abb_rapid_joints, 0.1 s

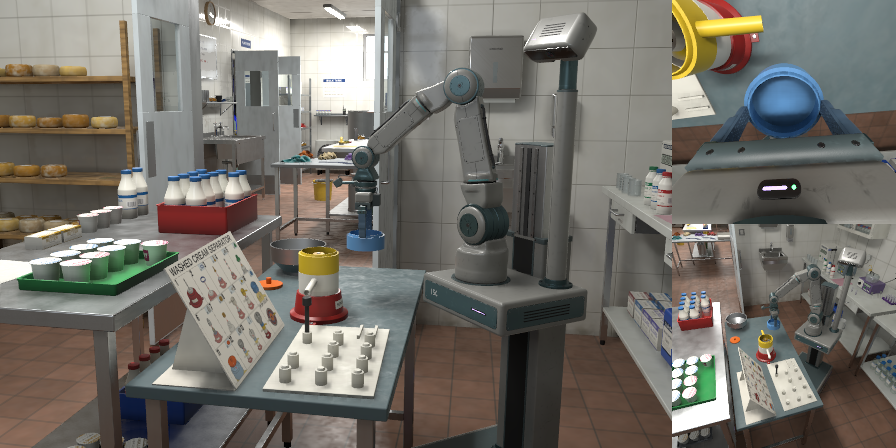R joints 80 6 29 126 -4 49 -10, 277 -284 226, -1 0 -100, -62 -78 0, 104. Torso joints 467. Base. Camera 1249 1441 609, -44 -88 -18, -89 45 0
MoveAbsJ [80.0,5.7,28.9,126.4,-4.0,48.9,-9.9], vmax, fine, tool0;
g_MoveTo 103.5;
Set_torso [467.1];
Set_base [0.0,0.0,0.0];

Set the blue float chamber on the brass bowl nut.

MoveAbsJ [74.6,6.4,31.2,120.8,-4.1,54.0,-2.6], vmax, fine, tool0;
g_MoveTo 97.6;
